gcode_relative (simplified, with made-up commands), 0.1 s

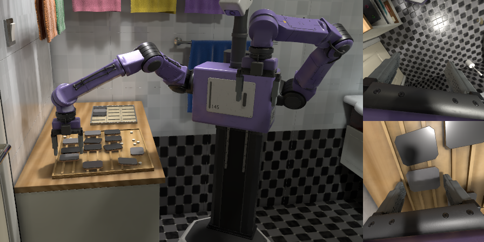R 553 -487 47, 1 0 -100, -59 81 0, 79. L 486 172 318, 0 0 -100, 0 100 0, 94. Base. Camera 1521 363 597, -87 -36 -33, -39 92 3

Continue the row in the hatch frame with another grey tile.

T1 G91 G1 X0.0 Y0.1 Z-5.0
